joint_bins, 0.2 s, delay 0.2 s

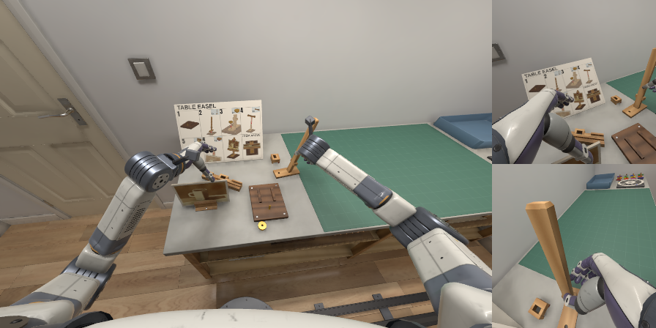R joints 48 37 -52 98 -164 87 -44, 668 -232 139, 59 32 -74, 26 -94 -21, 26, tips 15 24 124, 21 64 126, 4 67 125, -12 67 122, -27 71 109. L joints 21 31 -19 133 27 -77 54, 519 126 224, 27 -47 -84, -96 -10 -25, 96, tips 15 12 123, 21 -106 124, 4 -106 125, -13 -107 122, -28 -104 102. Torso joints 719. Base. Camera 131 2 630, 69 1 -72, 2 -100 0

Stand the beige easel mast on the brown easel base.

129 127 126 125 128 126 129 33 127 130 128 128 125 128 128 126 128 128 126 128 128 125 128 128 128 128 128 128 128 128 255 128 128 128 128 128 128 128 128 128 128 128 128 128 128 128 129 128 128 128
